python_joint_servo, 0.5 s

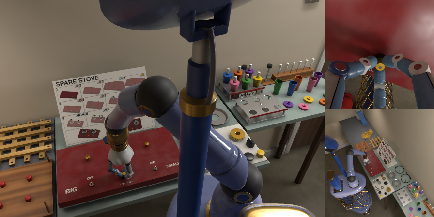R joints -85 36 -30 113 29 38 111, 268 366 79, -1 0 -100, 26 -97 0, 12, tips 0 -13 146, 12 7 146, -13 7 146. Torso joints 574. Base. Camera -416 198 948, 78 2 -63, 2 -100 -1
arm.servo_j([-1.477, 0.635, -0.527, 1.981, 0.512, 0.669, 1.932])
arm.gripper.move(0.012)
arm.move_thumb(0.000, -0.013, 0.146)
arm.move_index(0.012, 0.007, 0.146)
arm.move_middle(-0.013, 0.007, 0.146)
torso.move(0.574)
base.move(0.000, 0.000, 0.000)

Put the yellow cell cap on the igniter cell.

arm.servo_j([-1.465, 0.531, -0.559, 2.051, 0.446, 0.688, 1.861])
arm.gripper.move(0.037)
arm.move_thumb(0.000, -0.027, 0.146)
arm.move_index(0.024, 0.014, 0.146)
arm.move_middle(-0.024, 0.014, 0.146)
